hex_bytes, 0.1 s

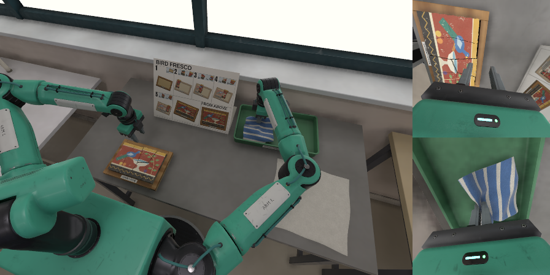R 225 778 609, 0 100 -2, -25 -2 -97, 4. L -334 725 495, 0 100 1, 38 -1 93, 40. Base. Camera 838, -4 84 55, 100 4 0

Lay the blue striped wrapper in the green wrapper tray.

801770883800800800F4F800800800800800800A3B800800800
